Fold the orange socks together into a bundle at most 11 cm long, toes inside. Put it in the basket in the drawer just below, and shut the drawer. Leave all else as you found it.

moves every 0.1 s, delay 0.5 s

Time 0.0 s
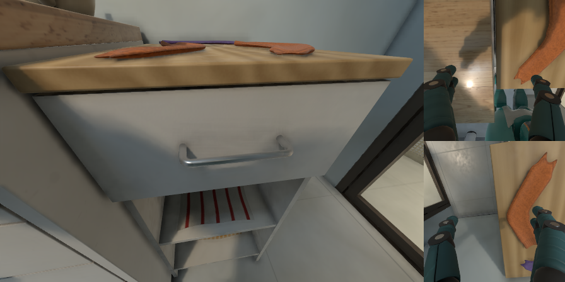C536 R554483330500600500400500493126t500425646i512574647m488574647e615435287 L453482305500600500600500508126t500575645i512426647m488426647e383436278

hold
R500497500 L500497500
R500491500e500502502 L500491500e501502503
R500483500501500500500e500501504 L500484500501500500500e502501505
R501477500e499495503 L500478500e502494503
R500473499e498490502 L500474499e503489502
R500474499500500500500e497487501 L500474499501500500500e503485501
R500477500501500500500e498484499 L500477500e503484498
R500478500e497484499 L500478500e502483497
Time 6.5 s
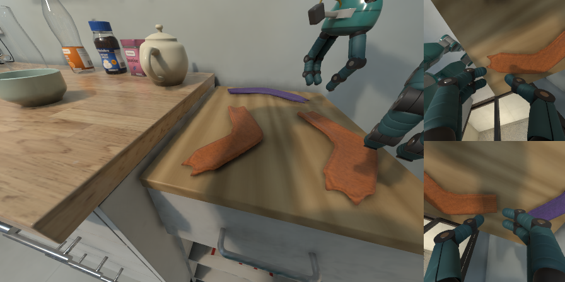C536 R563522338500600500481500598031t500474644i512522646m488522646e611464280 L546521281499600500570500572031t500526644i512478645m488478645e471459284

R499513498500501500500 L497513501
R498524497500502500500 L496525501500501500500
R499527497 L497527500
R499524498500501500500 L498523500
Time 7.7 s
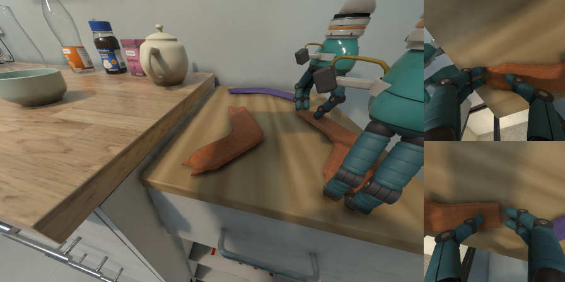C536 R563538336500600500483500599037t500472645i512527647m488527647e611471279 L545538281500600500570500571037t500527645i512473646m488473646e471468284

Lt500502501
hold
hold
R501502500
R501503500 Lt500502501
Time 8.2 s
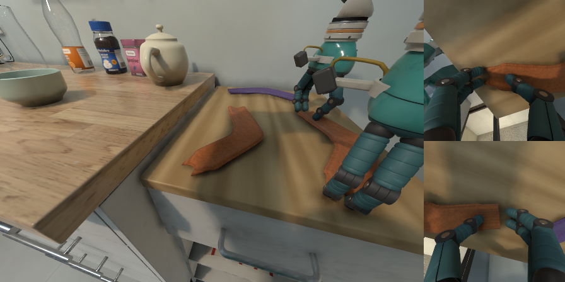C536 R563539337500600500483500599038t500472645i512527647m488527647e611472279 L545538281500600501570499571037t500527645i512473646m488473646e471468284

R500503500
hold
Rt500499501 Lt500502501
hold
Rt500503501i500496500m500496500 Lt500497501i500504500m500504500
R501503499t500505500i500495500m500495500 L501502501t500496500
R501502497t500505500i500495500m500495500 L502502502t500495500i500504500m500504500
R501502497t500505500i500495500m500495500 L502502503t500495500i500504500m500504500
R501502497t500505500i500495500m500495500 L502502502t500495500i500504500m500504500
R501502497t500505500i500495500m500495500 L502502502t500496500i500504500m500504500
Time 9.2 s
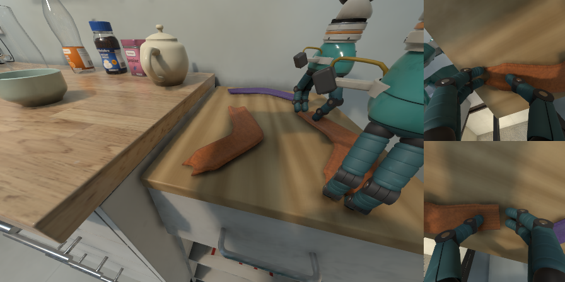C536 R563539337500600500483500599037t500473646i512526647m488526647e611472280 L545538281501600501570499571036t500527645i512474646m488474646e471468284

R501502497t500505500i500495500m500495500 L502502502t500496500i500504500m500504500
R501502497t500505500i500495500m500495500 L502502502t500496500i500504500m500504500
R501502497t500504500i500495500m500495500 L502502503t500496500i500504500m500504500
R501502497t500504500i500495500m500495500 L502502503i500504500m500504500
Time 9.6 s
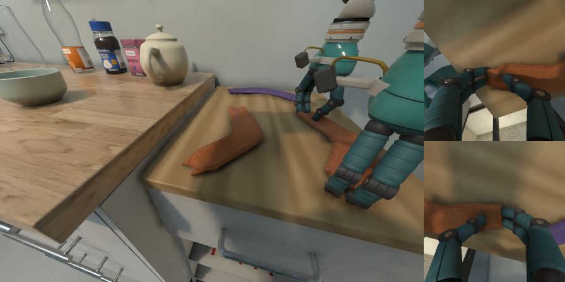C536 R563539335500600500483500599025t500478645i512520647m488520647e612471279 L546538282501600501570499571026t500522645i512479646m488479646e472468284

R501502497t500504500i500495500m500495500 L502502502t500497501i500504500m500504500
R501502496t500504501i500495500m500495500 L502501502t500498501i500504500m500504500
R501502497t500504501i500495500m500495500 L502501503t500498501i500504500m500504500
R501502498t500504501i500495500m500495500 Lt500497501i500504500m500504500
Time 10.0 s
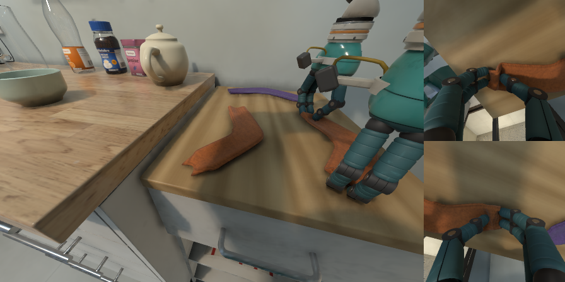C536 R563539334500600500483500599015t500483645i512515647m488515647e612471278 L547538283500600501570499571017t500517645i512483646m488483646e472468283

R501499499t500504500i500495500m500495500 L500499501t500497501i500504500m500504500
R500485500t500505500i500495500m500494500e501489500 L500485500t500497501i500505500m500505500
R499469501t500505500i500494500m500494500 L499468500t500496500i500505500m500505500
R497458500t500506499i500494499m500494499 L496458501t500495500i500505500m500505500
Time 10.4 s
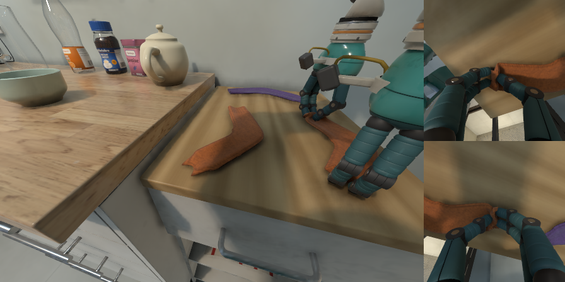C536 R564539332500600500483500599003t500489645i512509647m488509647e614471277 L548538284500600500570500571007t500512644i512488646m488488646e474468283

R493458500t500509496i500492497m500492497 L491458502500501500500t500494500i500506500m500505500
R481466503499502500500t500522488i500482491m500482491 L478466504500502500500t500498499i500507499m500506499
R469477505499503500500t500531480i500474485m500474485 L465476506499503500500t500496498i500504498m500503498
R461487507500503500500t500533477i500472483m500472483 L455487507499504500500t500484492i500513494m500513494
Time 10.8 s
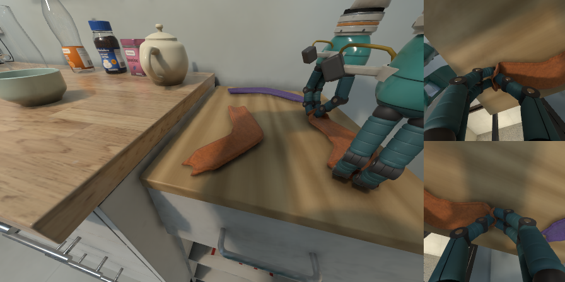C536 R563532332500600500483500599000t500492647i512506648m488505648e614467277 L548531284500600500570500571000t500509646i512492647m488492647e473464283

R458494507500503500500 L451494507500504500500t500472484i500521488m500521489
R458497507500504500500t500532478 L451497507500504500500t500465477i500528484m500527485
R459497507500504500500m500474484e468498518 L453497507500504501500
R463498506500503500500e470497514 L458498506500503501500t500468478
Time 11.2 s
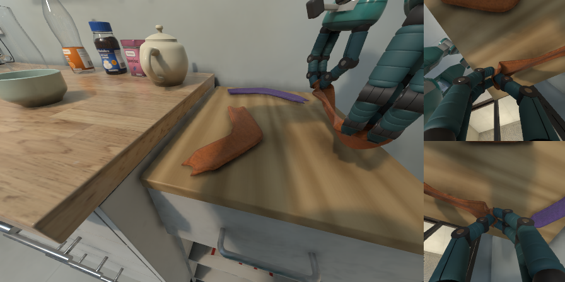C536 R556517333500600500486500599000t500493646i512504648m488503648e609462281 L539516286500600500572500569000t500509647i512493648m488494648e463456286

R471499504500502500500 L467499505499502500500
R484499502 L482499503499502500500
L495501501
R501500501 L501500500500500501500
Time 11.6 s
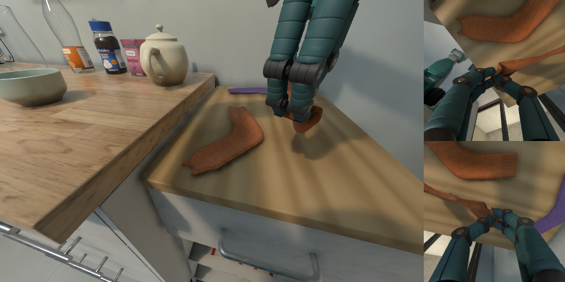C536 R540515336500600500491500600000t500494645i512504648m488503647e599463287 L520514289501600501576499565000t500506646i512494648m488494647e447455289

hold
hold
hold
hold
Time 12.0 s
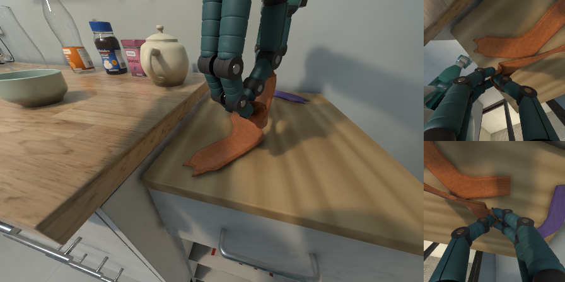C536 R529515337500600500493500600000t500494645i512504648m488503647e589462292 L509513290501600500578500562000t500506646i512494648m488494647e433455288

hold
hold
R499512498 L500512500
R498524497 L499524501
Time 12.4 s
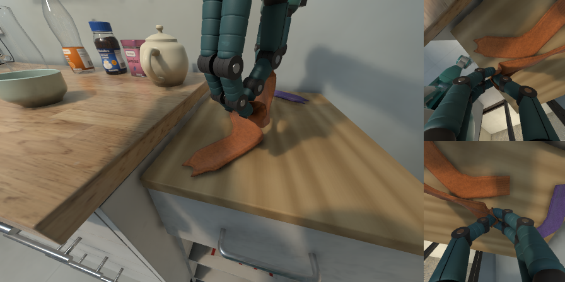C536 R529515337500600500493500600000t500494645i512504648m488503647e589462292 L509513290500600500578500563000t500506646i512494648m488494647e433455288

R496529498 L497528502
R493526500 L494525503
R488522503 L490522504
R484519505 L485519506
R484516507 L484517507
R485516507 L485516507
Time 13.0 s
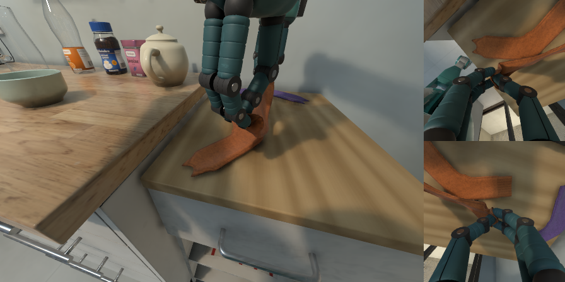C536 R529521337500600500493500600000t500494645i512504648m488503647e589466292 L508520291500600500578500563000t500506646i512494648m488494647e433460289

R486516506 L486515506500501500500
R488514505 L488514505
R493508503 L493509502
hold
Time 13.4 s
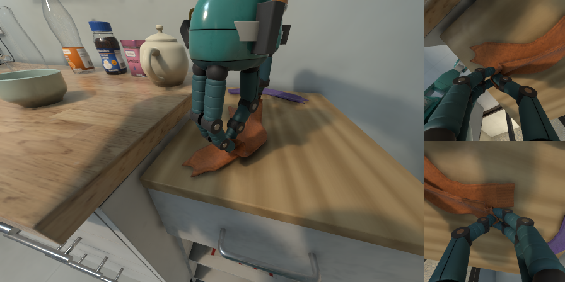C536 R523530338500600500493500600000t500494645i512504648m488503647e583471294 L503529293500600500578500563000t500506646i512494648m488494647e428464288

hold
hold
Rt500531479i500473484 Lt500469479i500527485m500526485
Rt500520487i500485490m500486490 Lt500480487i500516490m500515491
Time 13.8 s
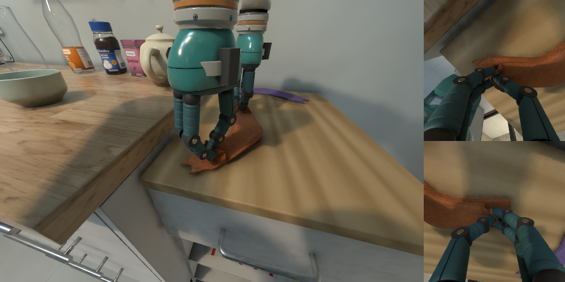C536 R518537340500600500493500600000t500494645i512504648m488503647e577474295 L498536295500600500579500562000t500506646i512494648m488494647e424467287

Rt500496497i500506497m500508498 L500500501t500504497i500495497m500494498
Rt500479500i500521499m500521499 Lt500521500i500480499m500480500
Rt500475501i500524500m500526500 L500500500t500525501i500477500m500477500
Rt500479502i500520501m500521501 Li500481501m500481501
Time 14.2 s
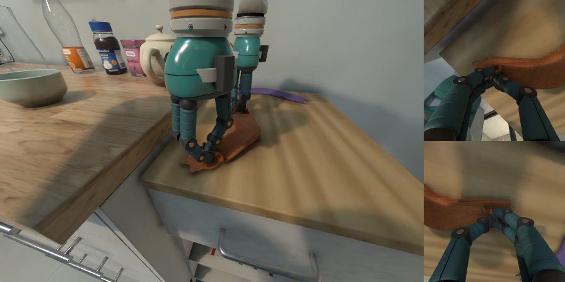C536 R517537341500600500493500600000t500494645i512504648m488503647e577474295 L498536295500600500578500562000t500506646i512494648m488494647e424467287

Rt500491500i500509500m500510500 Lt500508500i500492500m500491500
Rt500498500m500503500 Li500498500m500498500
R500501501
R500501503t500501500m500499500 L498500499
R500500505 L496500497
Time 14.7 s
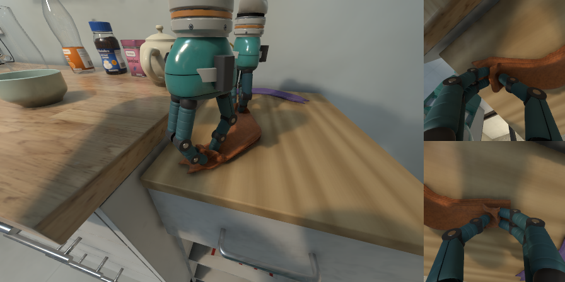C536 R517537341500600500493500600023t500479645i512519646m488519646e577474295 L498536296500600500578500562025t500521645i512480646m488480646e424467287

R499499506 L495500496
R499500507 L494500495
R499500508 L493500494
R499497508 L493501495
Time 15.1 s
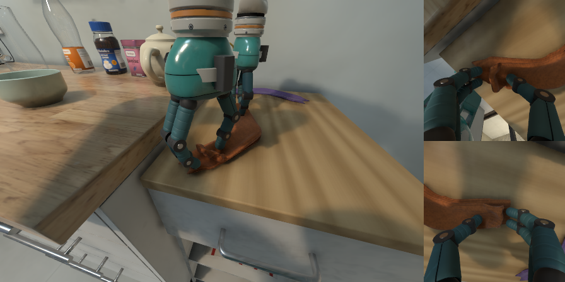C536 R518537341500600500493500600041t500470645i512528646m488529646e577474295 L498536295500600500579500562041t500530645i512472646m488472646e423467287

R499485505 L496506497
R502472502e502483502 L499510498
R512466501e511479500 L500507499
R523466501
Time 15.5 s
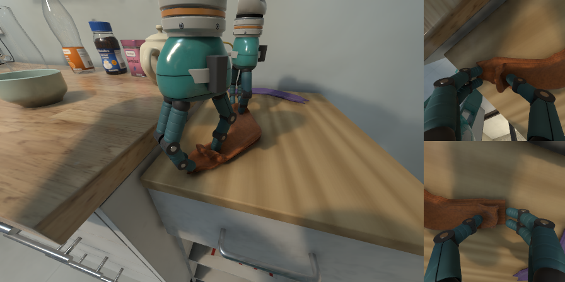C536 R517537344500600500493500600040t500471645i512528646m488528646e574474295 L495535294500600500578500562041t500530645i512472646m488472646e421467286

R533471502
R537477502 Lt500500501
R533484502
R525488501 Lt500500501
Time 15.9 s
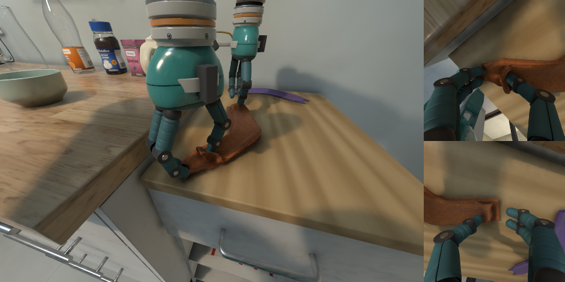C536 R517531346500600500493500600040t500471645i512528646m488528646e574470296 L494537292500600500578500562041t500529645i512472646m488472646e420468286

R513494500
hold
R500500501
hold
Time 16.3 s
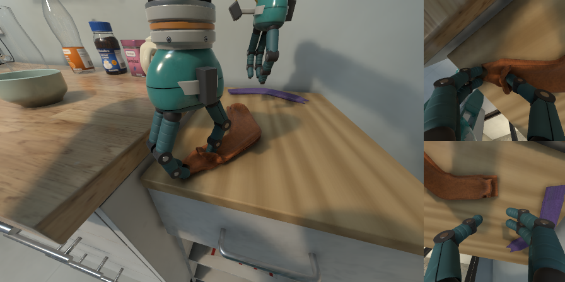C536 R532517347500600500493500600040t500471645i512528646m488528646e586463293 L494538293501600501578499562040t500529645i512472646m488472646e419469286

L500503500t500496500i500504500m500504500
L501502500t500495500i500505500m500505500
L502502501
L503502502t500495500i500505500m500505500
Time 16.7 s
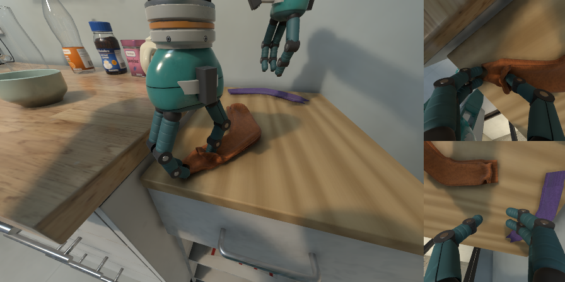C536 R537515347500600500493500600040t500471645i512528646m488528646e588462292 L494538293501600501578499562040t500529645i512472646m488472646e419469286

L503502502t500496500i500504500m500505500
L502502502t500496500i500504500m500505500
L502502502t500496500i500505500m500505500
L503502502m500505500
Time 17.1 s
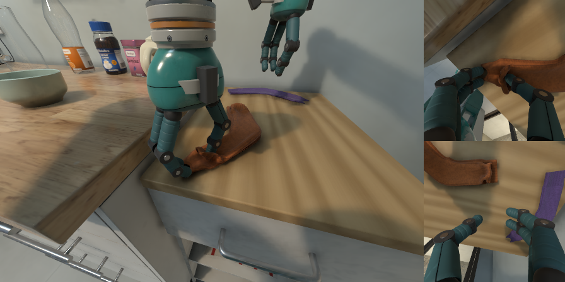C536 R537515347500600500493500600040t500471645i512528646m488528646e588462293 L494537293501600501578499562036t500527645i512474646m488474646e419468286

L503502502t500497501i500505500m500505500
R500500500 L503502502t500497501i500505500m500505500
L503502502t500497501i500505500m500505500
L503502502t500497501i500505500m500505500
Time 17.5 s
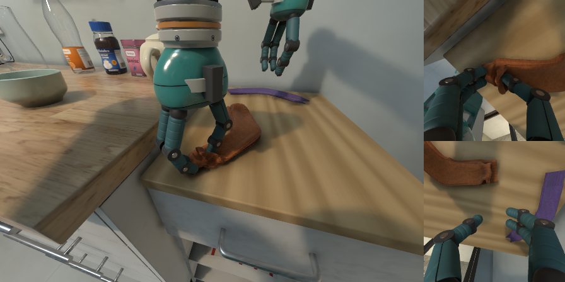C536 R537515347500600500493500600040t500471645i512528646m488528646e588462293 L495537294500600500578499562025t500521645i512479646m488480646e421469286

L503502502t500497501i500505500m500505500
Lt500497501i500505500m500505500
L501500501500499500500t500497501i500505500m500505500
L505491504500497500500t500496501i500505500m500505500
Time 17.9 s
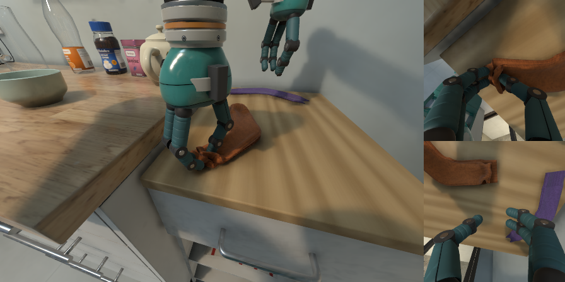C536 R537515347500600500493500600040t500471645i512528646m488528646e588462293 L497537295500600500578500562014t500516645i512484646m488485647e422469286

L511481509500494500500t500495500i500506500m500506500
L520478515500489500500t500494499i500506499m500506499
L525481520499483500500t500497499i500507499m500507499
L526485523499479501500t500491497i500507497m500508497
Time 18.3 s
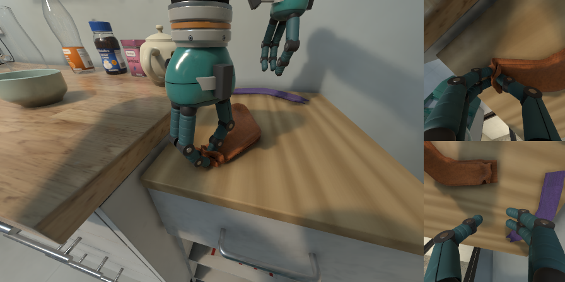C536 R537515347500600500493500600040t500471645i512528646m488528646e588462292 L498537296500600500578500562003t500510645i512490647m488491647e423469287

L524489524500477501500t500479489i500517492m500517491
L518498525501476500500t500468480i500525486m500525485
L512508525501476500500t500466477i500527484m500527483
L507514524500477500500m500527484
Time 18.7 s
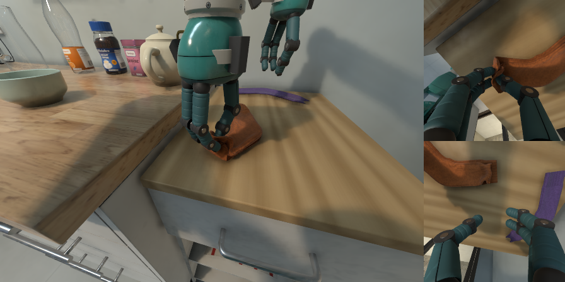C536 R537514347500600500493500600040t500471645i512528646m488528646e588462292 L503531299500600500572499569000t500509647i512492648m488493648e428465288

L504514521500479500500
L502509512501488500500
L501503504501496500500
hold
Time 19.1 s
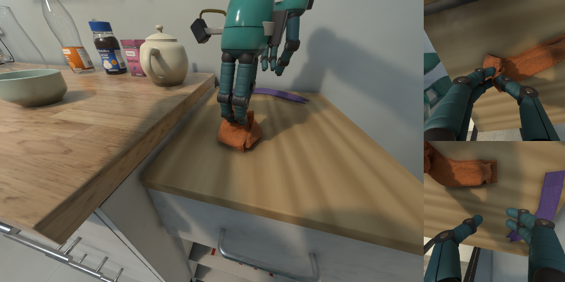C536 R537515347500600500493500600040t500471645i512528646m488528646e588462292 L512526310500600500545500589000t500508646i512494648m488495648e440464289

hold
hold
hold
Lt500472482i500522487m500522487
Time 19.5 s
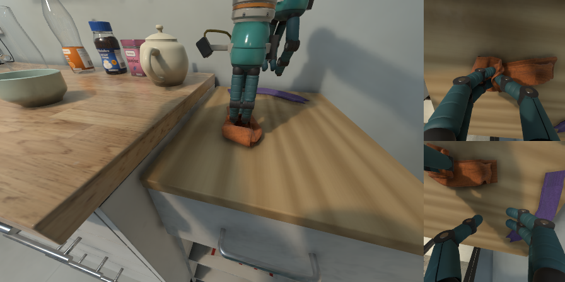C536 R537515347500600500493500600040t500471645i512528646m488528646e588462292 L515531318500600500518500598000t500508646i512494647m488495647e446467289

Lt500488492i500507494m500507494
Lt500507498i500491498m500490498
Lt500513500i500486500m500485500
Lt500515501i500485501m500484501
Lt500510501i500490501m500490501
Lt500503500i500497500m500497500
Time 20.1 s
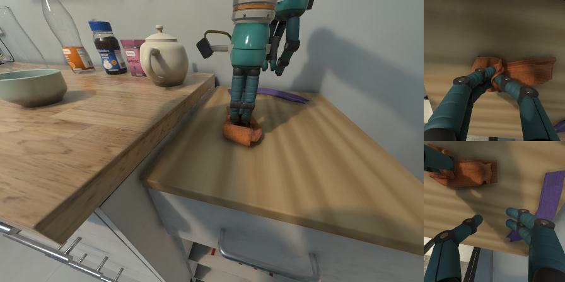C536 R537515347500600500493500600040t500471645i512528646m488528646e588462292 L515531318500600500517500599000t500508646i512494647m488495647e446467289

hold
L500492500
L499479500
L494471495
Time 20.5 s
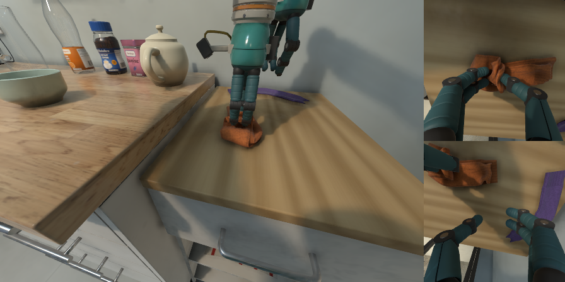C536 R537515347500600500493500600040t500471645i512528646m488528646e588462292 L515531318500600500517500599022t500520645i512481647m488481647e446467289

L485470487
L475476479
L466481472
R492504500 L462485468
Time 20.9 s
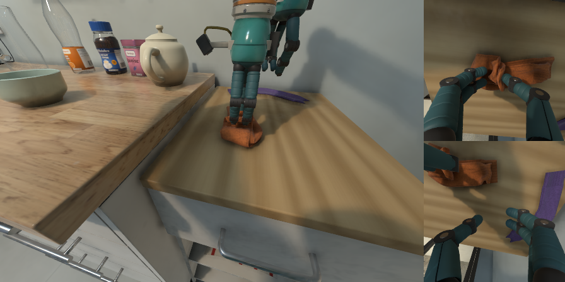C536 R537515347500600500493500600040t500471645i512528646m488528646e588462292 L515527318500600500517500599025t500522645i512479647m488479647e445464289

R479510500 L461486468
R468516499 L461486467
R463518499 L460486467
R465517499e474506507 L461486467
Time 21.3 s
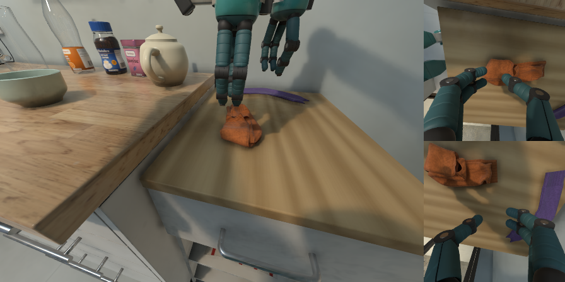C536 R537515347500600500493500600040t500471645i512528646m488528646e588462292 L504516309500600501517499599025t500522645i512479647m488479647e432458288

R472514499e478504505 L462486467e461487480
R483508500 L466487471
R494502500 L473489478
R499501500 L484495486
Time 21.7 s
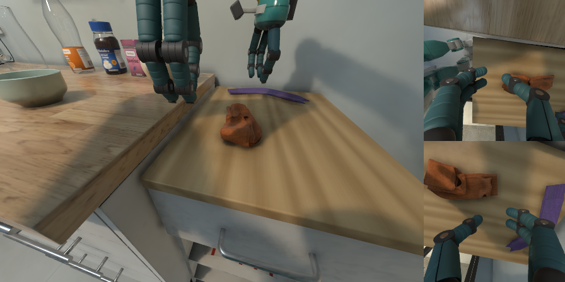C536 R527520347500600500493500600040t500471645i512528646m488528646e583464294 L490511297500600501517499599025t500522645i512479647m488479647e417455285

L494498494
hold
hold
R500502500
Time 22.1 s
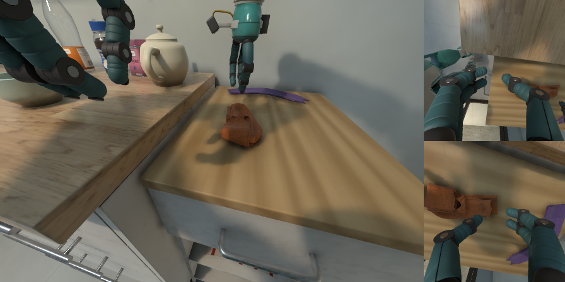C536 R517524346500600500493500600040t500471645i512528646m488528646e573467297 L474505284500600501517499599025t500522645i512479647m488479647e400450276

R500512499
R500524497
R500527497
R500523499
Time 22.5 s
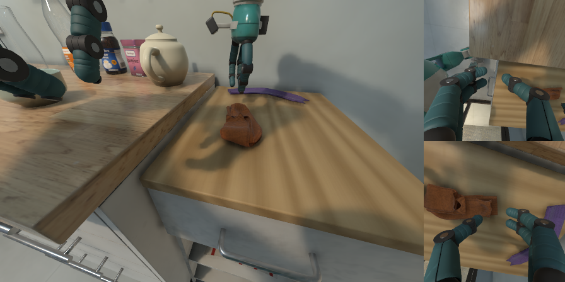C536 R517525346500600500493500600040t500471645i512528646m488528646e573467296 L471504281500600500517500599025t500522645i512479647m488479647e396449273

R500520500
R500516500
R500510499
hold
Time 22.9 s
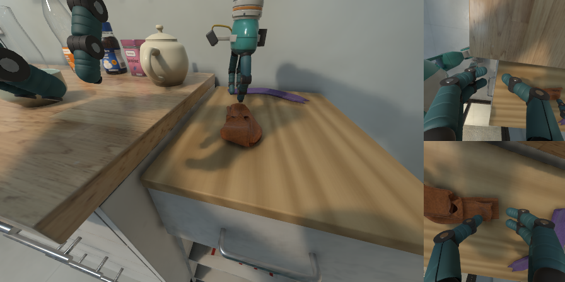C536 R517531346500600500493500600040t500471645i512528646m488528646e573470296 L471504281500600500517500599025t500522645i512479647m488479647e396449273

hold
Rt500499501
hold
Rt500503501i500496500m500496500
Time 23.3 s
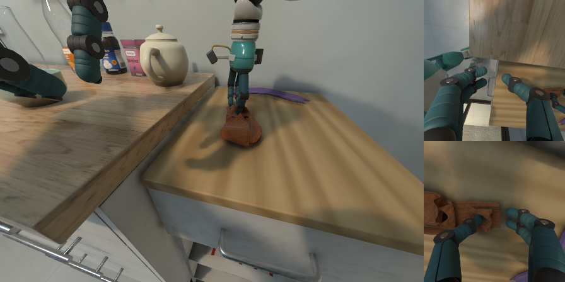C536 R517539345500600500493500600040t500471645i512528646m488528646e573475296 L471504281500600500517500599025t500522645i512479647m488479647e396449273

R501502499t500504500
R501502497t500504500i500496500m500496500
R501502497t500505500i500496500m500496500
R501502497i500496500m500496500
R501502496t500504500i500496500m500496500
R501502496t500504500i500496500m500496500
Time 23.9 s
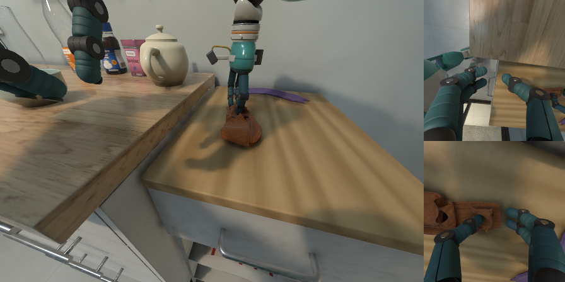C536 R517539345500600500493500600037t500473645i512527646m488526646e573475296 L471504281500600500517500599025t500522645i512479647m488479647e396449274

R501502497t500503501i500496501m500496501
R501502497t500503501i500496500m500496500
R501502496t500503501i500495500m500496500
R501502496t500504501i500494500m500495500
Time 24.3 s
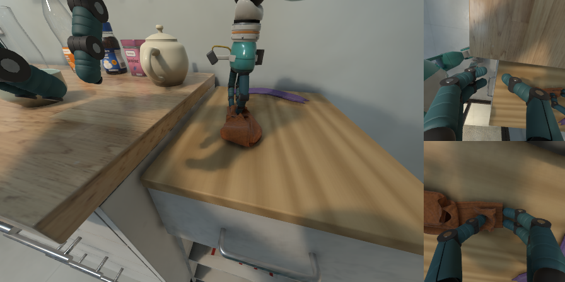C536 R517539344500600500493500600027t500478645i512522646m488521646e574475296 L471504281500600500517500599025t500522645i512479647m488479647e396449274

R501502496t500503501m500495500
R501502497t500504501i500495500m500495500
Rt500504501i500494500m500495500
R501499498500501500500t500504501i500494500m500495500
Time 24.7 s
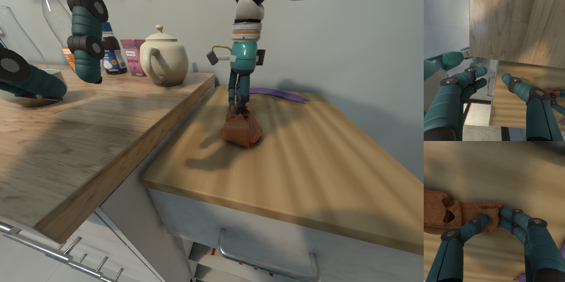C536 R517539342500600500493500600017t500483645i512518647m488517647e575475295 L471504281500600500517500599025t500522645i512479647m488479647e396449274

R501490493501502499500t500505500i500494500m500495500e507492500
R501481487502504499500t500506500i500494500m500494500e512487499
R502477479504508499500t500507499i500493499m500494499
R502478473506512498500t500507499i500492499m500494499
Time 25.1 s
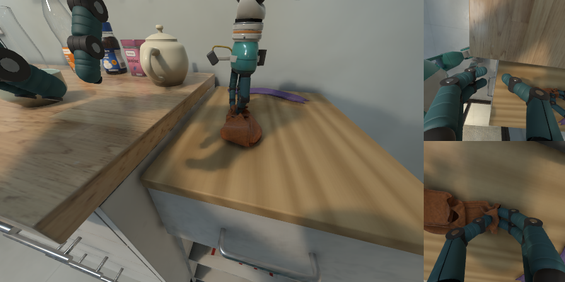C536 R517539341500600500493500600006t500489645i512512647m488512647e576475295 L471504281500600500517500599025t500522645i512479647m488479647e396449274

R501481471507514497500t500503498m500493499
R499485472508515497500t500512494i500490495m500491496
R496494473508515497500t500525486i500480489m500482491
R493503474509515497500t500535478i500473484m500475485
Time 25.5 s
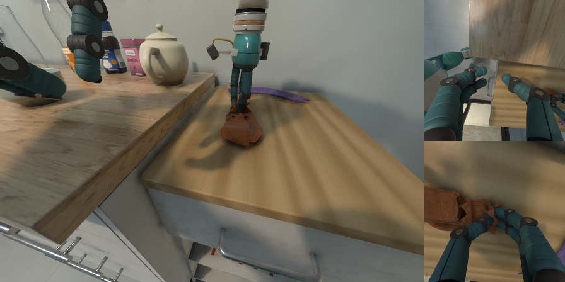C536 R517534338501600502496499600000t500492647i512508648m488508647e579472295 L471504281500600500517500599025t500522645i512479647m488479647e396449273

R490510476510514498500t500536476i500472483m500474484
R490514478510512498500t500535476
R490514480510511499500
R491512484508510499500
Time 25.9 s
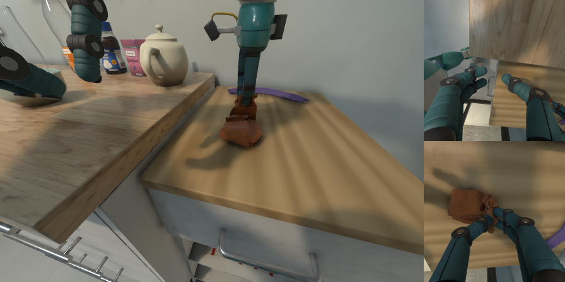C536 R517526324506599513518486597000t500492647i512506648m488505648e585468293 L471504281500600500517500599025t500522645i512479647m488479647e396449273

R495507491504506499500
hold
hold
hold
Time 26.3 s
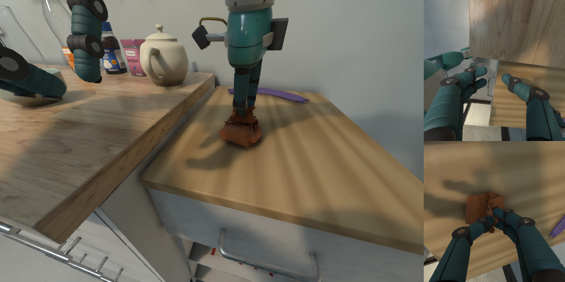C536 R514530314513596527536471589000t500493647i512506648m488505647e581471295 L471504281500600500517500599025t500522645i512479647m488479647e396449274

R500500499t500534477i500472484m500475485
R499499498t500521486i500484490m500486491
R498498497t500496496i500507497m500508498
R498498496t500477499i500521499m500523500
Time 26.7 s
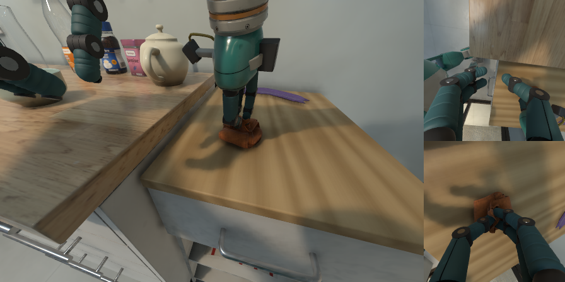C536 R512532311515594531542465584000t500493647i512506648m488505647e578473295 L471504281500600500517500599025t500522645i512479647m488479647e396449274

R498498496t500473500i500526500m500527501e498496501
R498499496t500477501i500522501
R498501496t500491500i500511500m500509500
R498505496i500503500
R499509498
